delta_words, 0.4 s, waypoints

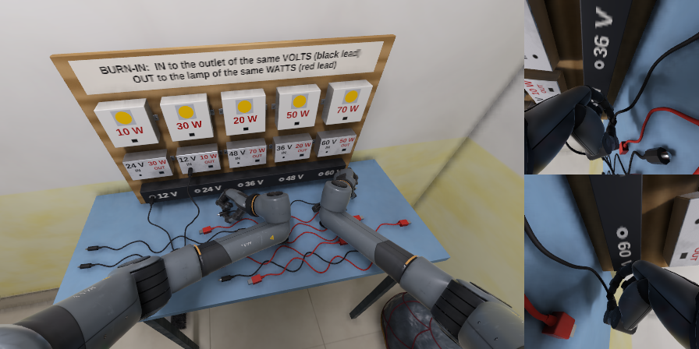R 320 629 539, 68 71 16, -3 -19 98, 2, tips 17 33 107, 25 57 109, 6 45 65, -13 42 58. L -129 629 433, -68 71 -18, 43 19 -88, 1, tips 16 -33 107, 25 -57 109, 6 -44 65, -13 -42 58. Base. Camera 671, 0 72 70, 100 0 0

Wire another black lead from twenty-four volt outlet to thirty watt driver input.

R left 1 near 1 tipaway 0 close 2t501504498i500496498m500500500r500500500 L near 1 close 1t501497499i500504498m500500501r500501500
